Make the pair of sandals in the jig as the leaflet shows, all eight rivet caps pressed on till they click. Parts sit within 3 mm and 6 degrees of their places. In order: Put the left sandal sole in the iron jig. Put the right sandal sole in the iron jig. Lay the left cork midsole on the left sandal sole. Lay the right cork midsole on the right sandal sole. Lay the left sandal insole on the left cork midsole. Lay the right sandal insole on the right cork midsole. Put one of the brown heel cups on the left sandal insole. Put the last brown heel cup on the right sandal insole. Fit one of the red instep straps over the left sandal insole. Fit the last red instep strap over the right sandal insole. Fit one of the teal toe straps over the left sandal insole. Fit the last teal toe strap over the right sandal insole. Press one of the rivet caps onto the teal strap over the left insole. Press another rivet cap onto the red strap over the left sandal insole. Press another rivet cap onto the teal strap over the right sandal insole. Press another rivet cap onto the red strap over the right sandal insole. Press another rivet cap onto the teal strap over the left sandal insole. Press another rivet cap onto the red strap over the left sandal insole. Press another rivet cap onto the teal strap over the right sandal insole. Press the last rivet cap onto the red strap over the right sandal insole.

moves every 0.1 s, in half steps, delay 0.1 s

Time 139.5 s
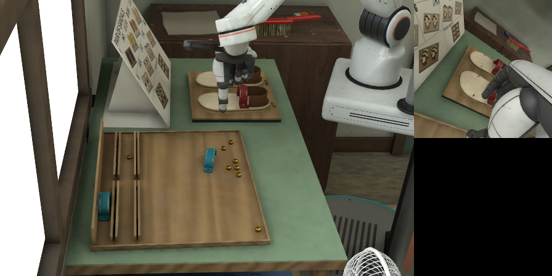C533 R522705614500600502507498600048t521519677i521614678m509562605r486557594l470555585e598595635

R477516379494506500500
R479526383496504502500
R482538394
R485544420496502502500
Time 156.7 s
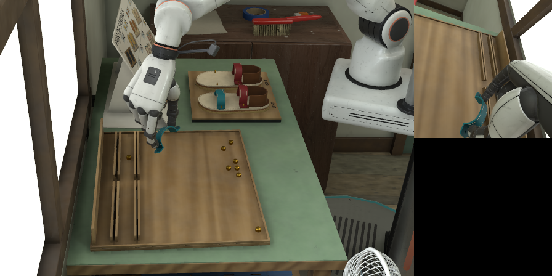C533 R486706577517595524446530422036t521527676i521606678m509563592r485560582l469559574e578609637

R540494588526560472500
R540494588528562477500
R540496588529562478500
R539496590529562481500
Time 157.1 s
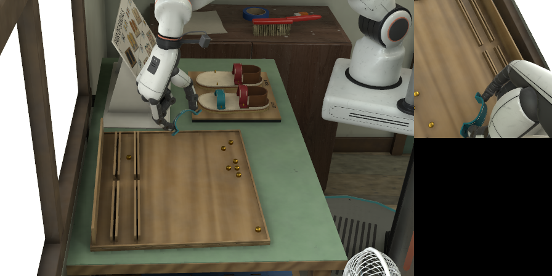C533 R495705593543587525427550453036t521527676i521606678m509563592r485560582l469559574e579606640

R535496591531560485500
R533496593534560488500
R532496591535560492500
R532496591535560495500
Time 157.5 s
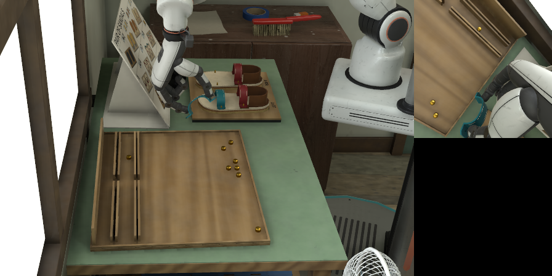C533 R504704612562576516422563501036t521527676i521606678m509563592r485560582l469559574e581603644

R529494594538560498500
R525496593540558499500
R522496593540556502500
R522496593541554506500
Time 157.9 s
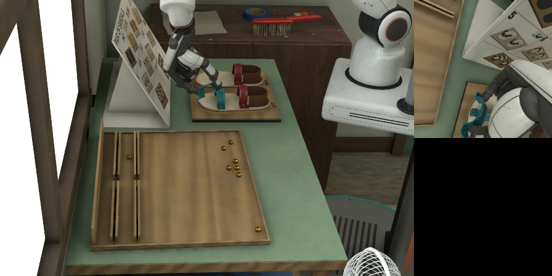C533 R511703633568573502438556555036t521527676i521606678m509563592r485560582l469559574e583600649

R519496593543554507500
R516498593544552509500
R515498600547550512500
R517502607546546513500
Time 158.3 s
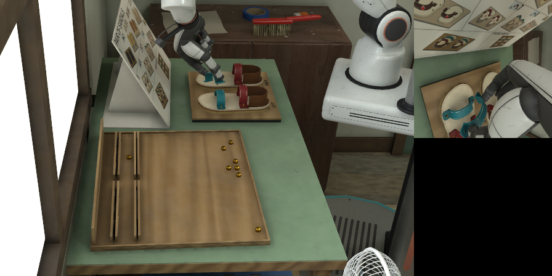C533 R514703651563578497461535586036t521527676i521606678m509563592r485560582l469559574e582599652

R517508618541542515500
R516520617533532512500
R514536604523520508500
R510548579514508502500
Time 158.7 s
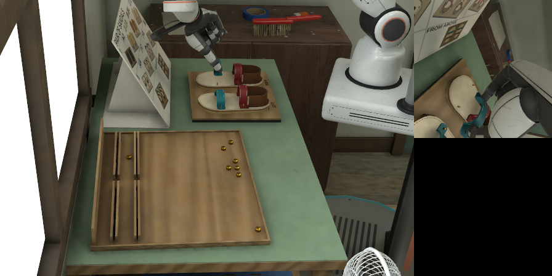C533 R518706677553585501491505599036t521527676i521606678m509563592r485560582l469559574e581600659

R505546541507502501500
R503536514504500501500
R501516501
hold
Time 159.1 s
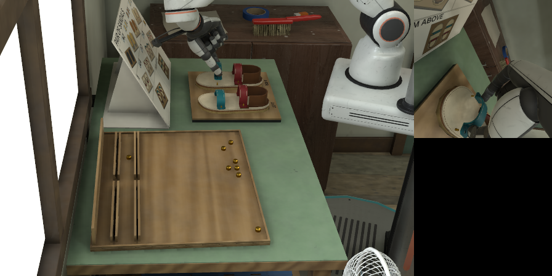C533 R518715685553585503493501600036t521527676i521606678m509563592r485560582l469559574e578602660

hold
hold
R501500501
hold
R500500500
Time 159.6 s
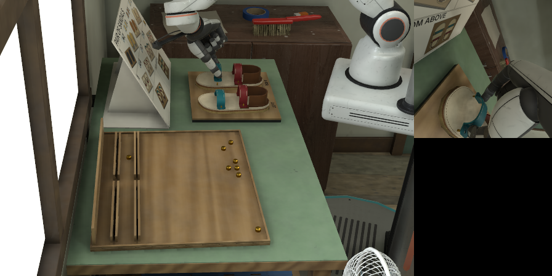C533 R518715685552585504493500600036t521527676i521606678m509563592r485560582l469559574e578602660

R500500500
hold
hold
hold
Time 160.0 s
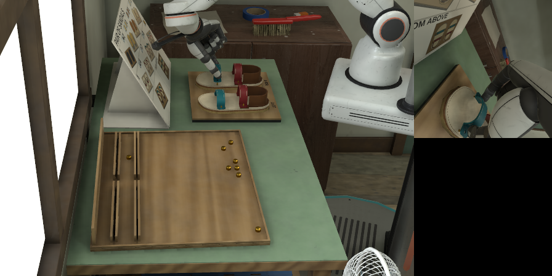C533 R518716685552585504493500600036t521527676i521606678m509563592r485560582l469559574e577603660

R503500503
R503502503500500503500
R503502503
R501500501
R501502501
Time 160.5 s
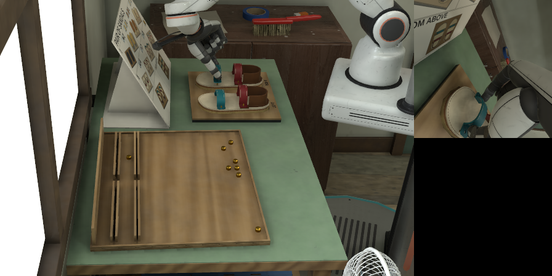C533 R518716685552586504493500600036t521527676i521606678m509563592r485560582l469559574e578602660

R501506501
R503508503
R503506503
hold
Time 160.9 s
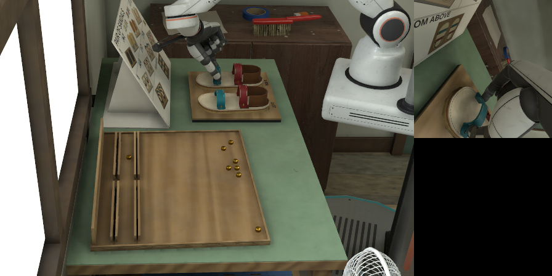C533 R518718685552586504493500600036t521527676i521606678m509563592r485560582l469559574e577603660

R503500500
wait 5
R503496503
hold
hold
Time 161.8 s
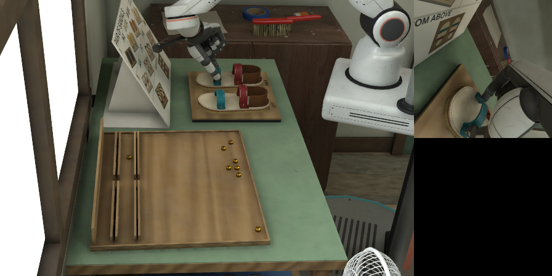C533 R518718685551586504493500600036t521527676i521606678m509563592r485560582l469559574e577603660

hold
Rt500504500i501497500
Rt500501500i500499500
Rt500499500i500501500
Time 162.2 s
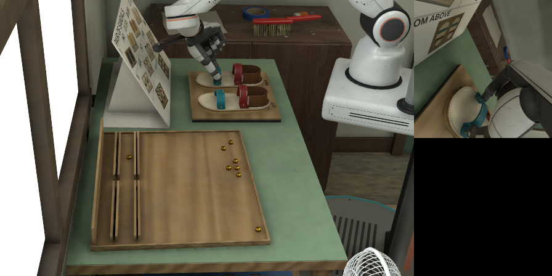C533 R518718685551586504493500600036t521527677i521606678m509563592r485560582l469559574e577603660

Rt500498500i500501500
Rt500498500i500502500
Rt500497500i500503500m500500501r500500501l500500501
Rt500497500m500499506r500500504l501498505
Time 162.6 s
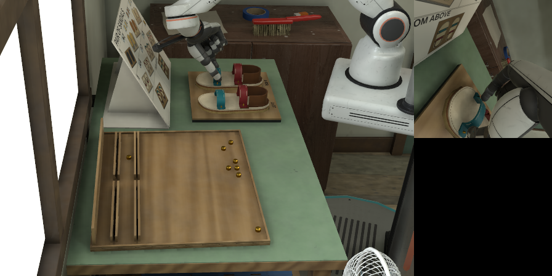C533 R518718685551586504493500600039t521525677i521608678m509563592r485560582l469559574e577603660

Rm500500508r500500505l500499505
Rm500500508r500500505l500500504
Rm500499507r500497506l501498505
Rt500498500i500502500m500499505r500497505
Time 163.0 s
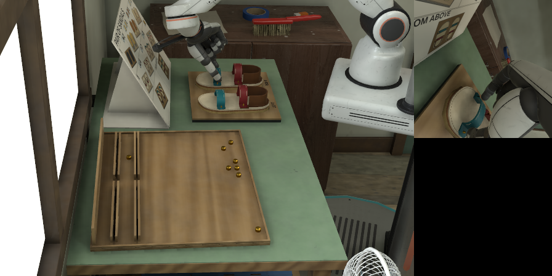C533 R518718685551586504493500600042t521522677i521610678m509562602r486559589l469557581e577603660

R503494500r500498505l501499504
R503482500
R501462501m500500501
R501448501
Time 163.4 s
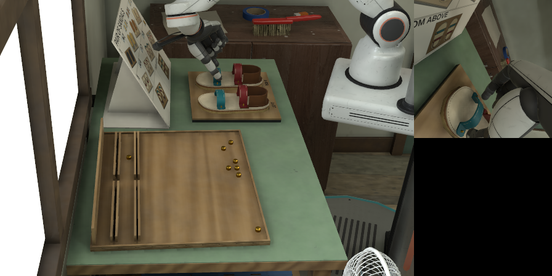C533 R518716685552586504493500600045t521521677i521612678m509562605r486557594l470556585e578602660

R501444501
R503454500
R501474501
hold
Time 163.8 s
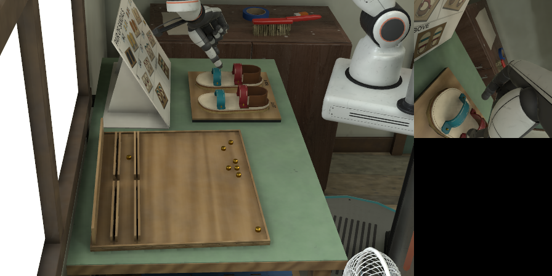C533 R518705685551586504493500600045t521521677i521612678m509562605r486557594l470556585e582599660

hold
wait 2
Ri500502500
Rt500494501i500509501
Rt500481502i500521502
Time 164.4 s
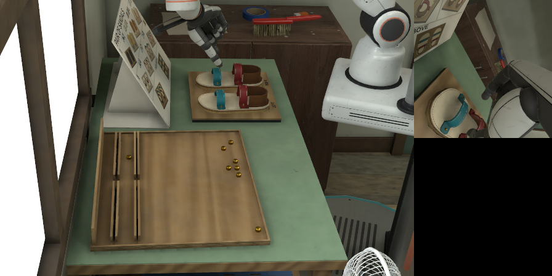C533 R518705685551586504493500600045t521521677i521612678m509562605r486557594l470556585e582599660

Rt501473500i501525500
Rt501473498i501521498
Rt500482497i500515497
Ri500508498
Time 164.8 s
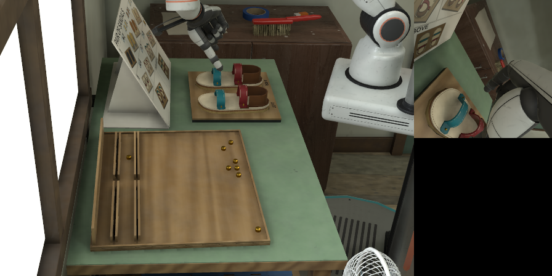C533 R518705685552586504493500600092t522489676i521643678m509562605r486557594l470556585e582599660

hold
hold
R504482487t500504501i500495501
R505470472499500501500t500510502i500489502
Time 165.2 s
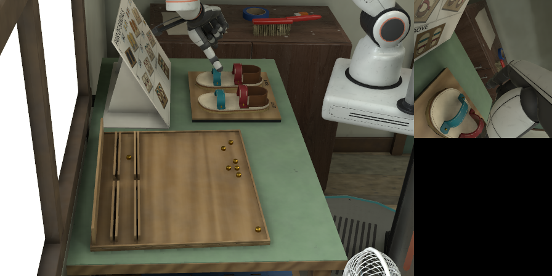C533 R518705685551586504493500600100t521484675i521648676m509562605r486557594l470556585e582599660

R506472459t500514501i500489501
R507486452499502501500t500513500i500489500
R506492448500502503500t500510500i500489500
R507496446500502503500t500511500i500488500
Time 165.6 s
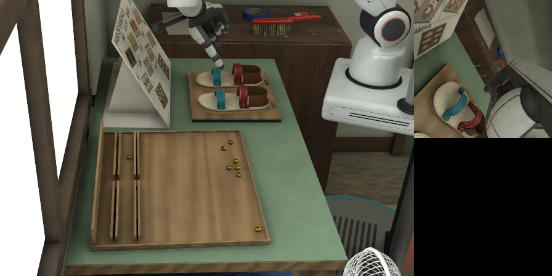C533 R519700677550586503493500600077t521499677i521634678m509562605r486557594l470556585e584597658

R509498445500504503500t500513500i500488500
R507500446499504504500t500511500i500489500
R507502446499504504500t500510500i500488494
R507502449499504504500t500509496i500488487
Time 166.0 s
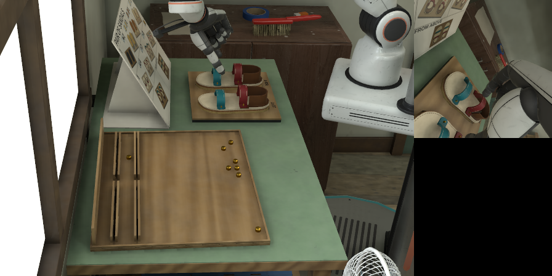C533 R520701663547588503496499600053t521515677i521616678m509562605r486557594l470556585e585597652

R507504449497504506500t500509490i502488480
R509504447497504506500t501510482i502490485
R507504446500504506500t501505488i502490493
R507504446500504506500t500504491i501490499
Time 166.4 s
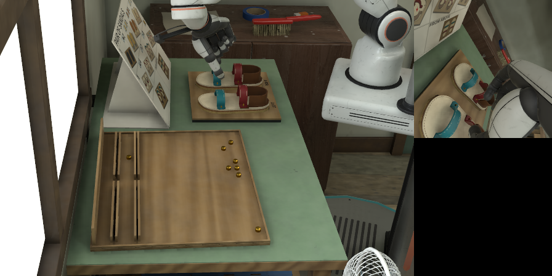C533 R521702653544590501498500600032t522527666i523600658m509562605r486557594l470556585e586598649

R507504446497504506500t501508494i501488500
R507504449497504506500t502511495i501495500
R507504446500504506500t502509498i501495500
R509504447500504506500t501506500
